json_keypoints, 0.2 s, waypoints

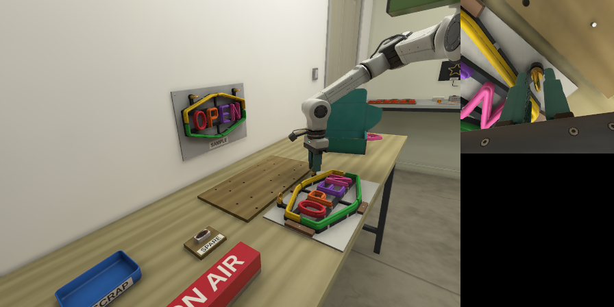R 694 -119 39, 0 -1 -100, 79 -62 0, 20. Base. Camera 391 653 396, 66 -67 -33, -73 -68 -9
{"arm": {"points": [694.1, -118.5, 158.8, 678.5, -106.8, 38.7, 710.2, -131.5, 38.9]}, "base": [0.0, 0.0, 0.000]}

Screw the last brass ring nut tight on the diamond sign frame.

{"arm": {"points": [693.8, -117.9, 159.5, 685.8, -112.2, 39.4, 702.2, -124.3, 39.5]}}
